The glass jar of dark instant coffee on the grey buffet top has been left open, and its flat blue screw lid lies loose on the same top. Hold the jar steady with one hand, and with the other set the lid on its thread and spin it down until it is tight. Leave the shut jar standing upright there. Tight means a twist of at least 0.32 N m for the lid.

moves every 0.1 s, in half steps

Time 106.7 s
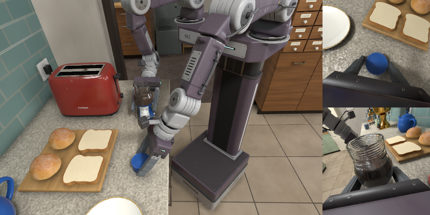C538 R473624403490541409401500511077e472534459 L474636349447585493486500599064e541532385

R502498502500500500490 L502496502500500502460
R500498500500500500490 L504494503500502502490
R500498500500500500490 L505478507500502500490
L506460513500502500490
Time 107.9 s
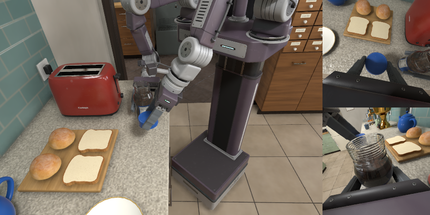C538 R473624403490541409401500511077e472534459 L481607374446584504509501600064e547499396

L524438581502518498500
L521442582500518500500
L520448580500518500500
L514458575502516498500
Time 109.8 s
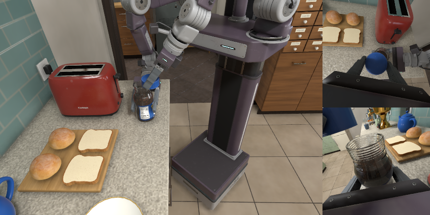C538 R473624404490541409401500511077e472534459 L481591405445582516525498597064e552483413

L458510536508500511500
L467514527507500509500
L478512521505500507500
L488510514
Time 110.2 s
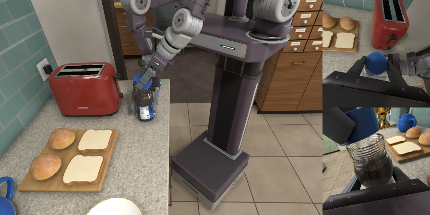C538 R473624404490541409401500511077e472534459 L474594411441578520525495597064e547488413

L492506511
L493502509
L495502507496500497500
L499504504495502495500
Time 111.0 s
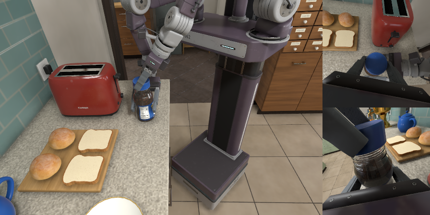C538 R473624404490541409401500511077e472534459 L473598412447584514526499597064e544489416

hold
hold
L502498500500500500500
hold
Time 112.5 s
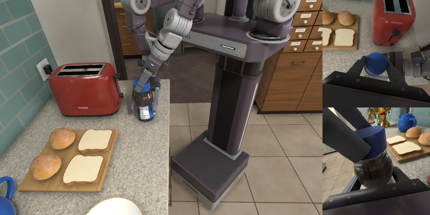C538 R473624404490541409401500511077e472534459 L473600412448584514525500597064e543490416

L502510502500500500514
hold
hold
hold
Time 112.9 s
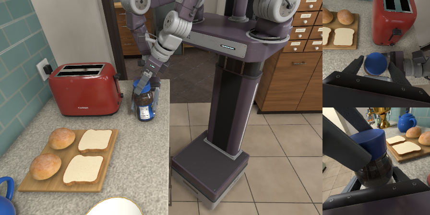C538 R473624404490541409401500511077e472534459 L473601412448584514525500597078e542491416

L502500500500500498500
L504500503498500489500
L504500503495500481500
L504500503494500477500
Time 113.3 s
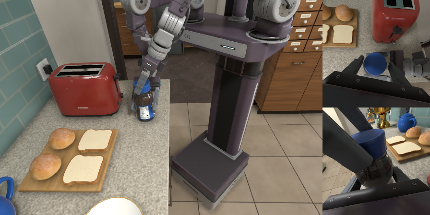C538 R473624404490541409401500511077e472534459 L473601413456589512526499597078e541491417

L504502501492500474500
L504504499493500470500
L507502497491498468500
L507502495489498468500
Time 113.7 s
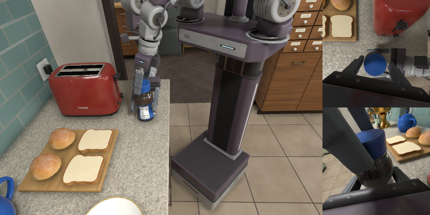C538 R473624404490541409401500511077e472534459 L473602413477597507526500597078e538495420

L507502497491500468500
L507500497491500470500
L506498499492500472500
L506498499495498481500
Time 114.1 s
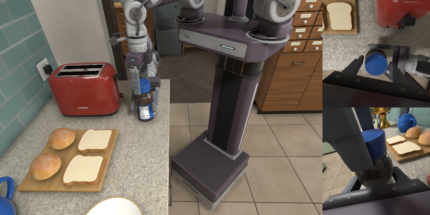C538 R473624404490541409401500511077e472534459 L474602412498600501525500597078e531503423

L506500501497498491500
hold
hold
L502498500500502500482
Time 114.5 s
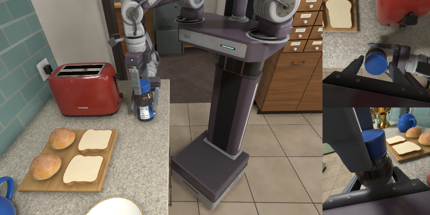C538 R473624404490541409401500511077e472534459 L474602412500600500525500597078e530505423

hold
L502498500500500500500
hold
hold
hold
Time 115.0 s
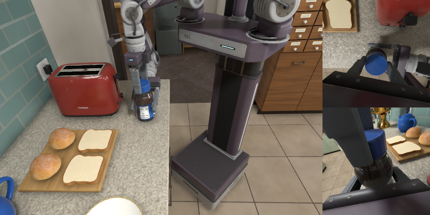C538 R473624404490541409401500511077e472534459 L474602412500600500525500597064e530505423

L504500501500514500493
L504500501500538500504
R502498500 L504500501500564500500
L504502501500586500500
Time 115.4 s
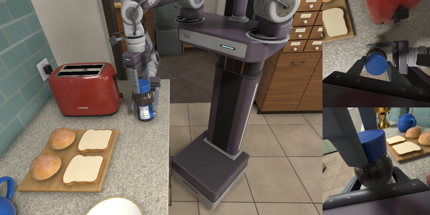C538 R473624404490541409401500511077e472534459 L474602412500600500550500587064e530505423

L504502501500598500500
L504502501500602500500
L502502500500602500500
L502502500500602500500
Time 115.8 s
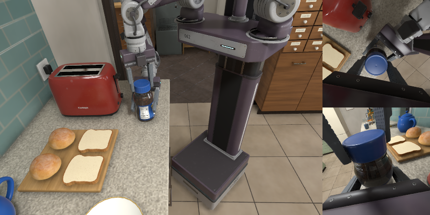C538 R473624404490541409401500511077e472534459 L474602412500600500595500531064e530505423

L502502500500602500500
L502502500500602500500
L502502500500602500500
L502502500500604500500
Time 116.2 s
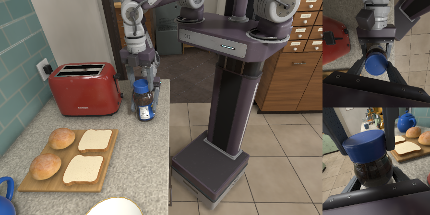C538 R473624404490541409401500511077e472534459 L474602412500600500591500458064e530505423

L502502500500604500500
L502502500500602500500
L502502500500602500500
L500502500500602500500
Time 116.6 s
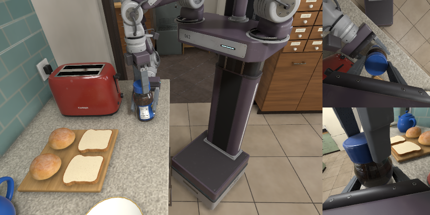C538 R473624404490541409401500511077e472534459 L474603412500600500536500407064e530505423

L500502500500602500500
L502502502500604500500
L502502502500604500500
L502500502500602500500
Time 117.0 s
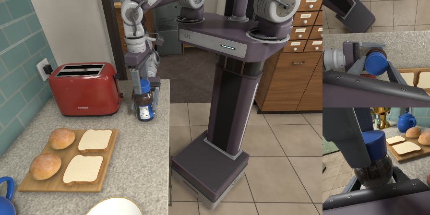C538 R473624404490541409401500511077e472534459 L474603412501600500462500408064e530506423

L502502502502602500500
L502502502502604500500
L502500502500604500500
L502500502500602500500
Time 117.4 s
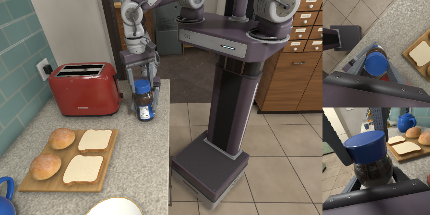C538 R473624404490541409401500511077e472534459 L474603412501600500409500459064e530506423

L502500502502596500500
L502500502502588500500
L502500502500576500500
L504500503500560500500
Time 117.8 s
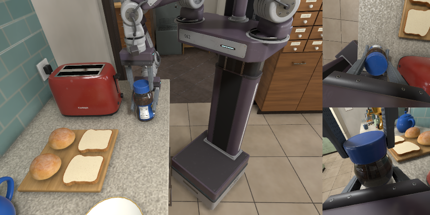C538 R473624404488541410401500513077e472534458 L474603412500600499402500521064e530506423

L504500503502540500500
L504500501502522500500
hold
hold
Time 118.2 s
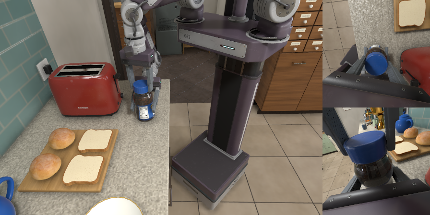C538 R472625404486541410401499515077e473534458 L474603412500600500406500535065e530506423

hold
R506498499498492498522 L504500503500508500517
hold
hold
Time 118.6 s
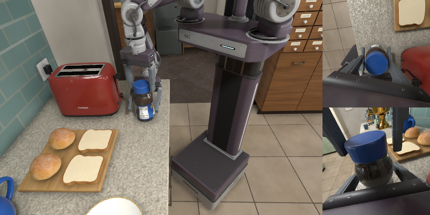C538 R473625404489541409401500512099e472534458 L474603412500600500407500538082e530506423

hold
R504492513 L502486498
R507482533 L504464499
R509472556 L506442501
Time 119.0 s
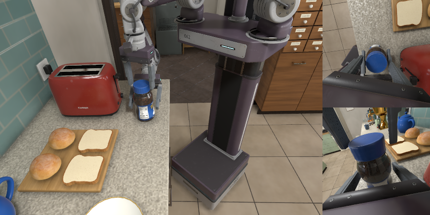C538 R473622409490541409401500511099e470533461 L474598412500600500408500539082e531504423

R511466573 L510426504
R511464581 L519420505498500500528
R511462581 L533424507
R511466573500500500511 L539436508
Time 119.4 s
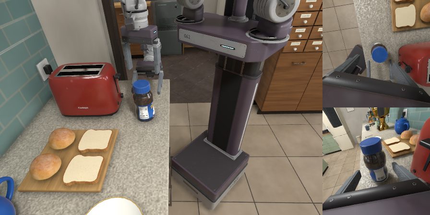C538 R475615426490541409401500511099e462528477 L478582413500600499408500539109e537494425

R509472558 L538450506
R508482538 L526468502
R506492515 L514486500
hold
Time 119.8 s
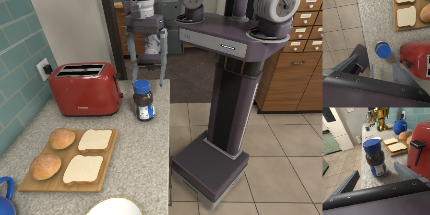C538 R476612432490541409401500512110e459525489 L483577414500600499408500539110e542488426

L502500498
hold
hold
hold
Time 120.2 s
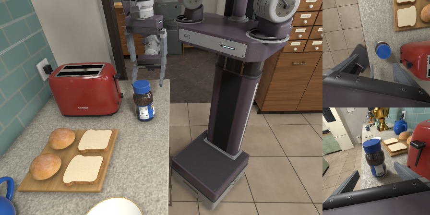C538 R476612432490541409401500511110e459525489 L482577414500600499408500539110e542488426

hold
hold
L503498496
hold
hold
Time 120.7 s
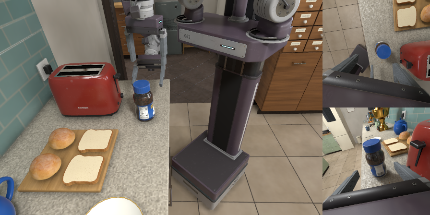C538 R476612432490541409401500511110e459525489 L482577413500600499408500539110e542488425

hold
hold
hold
hold
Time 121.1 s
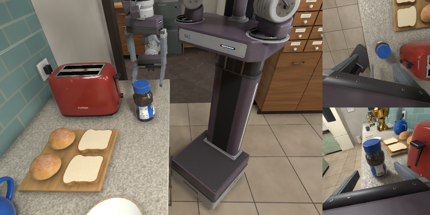C538 R476612432490541409401500511110e459525489 L482577414500600499408500539110e542488425

hold
hold
hold
hold
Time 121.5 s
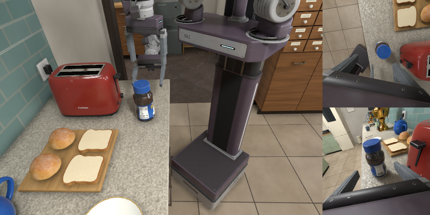C538 R476612432490541409401500511110e459525489 L482577414500600499408500539110e542488425

done
